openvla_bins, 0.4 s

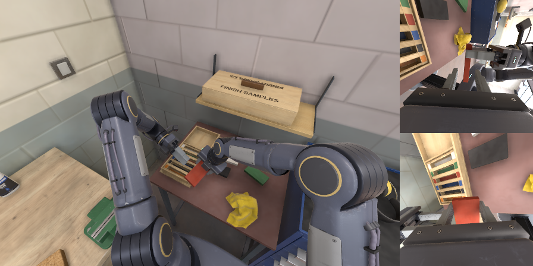R 16 151 732, -33 46 82, 71 70 -10, 57. L -65 120 724, 71 69 -10, 33 -46 -82, 40. Base. Camera 776, 0 -71 -70

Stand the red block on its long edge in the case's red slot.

128 128 128 128 128 128 109 132 132 128 128 128 128 92 128 128 128
